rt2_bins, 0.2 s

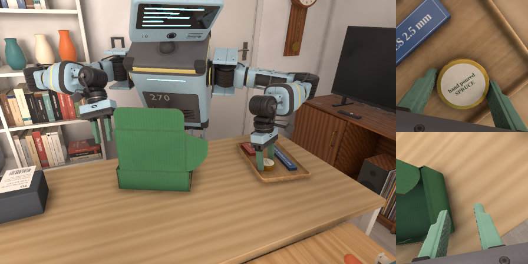R 525 -126 120, 44 27 -86, 8 -96 -26, 32. L 425 423 22, 12 17 -98, 83 -56 0, 66. Base. Camera 1199 280 494, -89 -12 -43, -14 99 2

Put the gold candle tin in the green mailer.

0 128 128 128 128 128 128 181 128 128 128 128 128 128 122 128 128 128
